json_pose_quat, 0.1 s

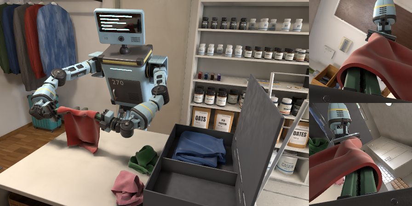R 627 -99 1024, 1 98 20, 25 -20 95, 3. L 635 70 1036, 0 -98 21, -25 -21 -94, 4. Base. Camera 1453 667 1467, -90 -28 -35, -31 95 4
{"right": {"position": [0.627, -0.099, 1.024], "rotation": [0.096, -0.086, -0.625, -0.770], "gripper": 0.003}, "left": {"position": [0.635, 0.070, 1.036], "rotation": [0.098, 0.082, -0.622, 0.773], "gripper": 0.004}, "base": [0.000, 0.000, 0.000]}

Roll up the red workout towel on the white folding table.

{"right": {"position": [0.604, -0.099, 1.014], "rotation": [0.140, -0.121, -0.622, -0.761], "gripper": 0.000}, "left": {"position": [0.612, 0.071, 1.024], "rotation": [0.142, 0.120, -0.618, 0.764], "gripper": 0.007}}
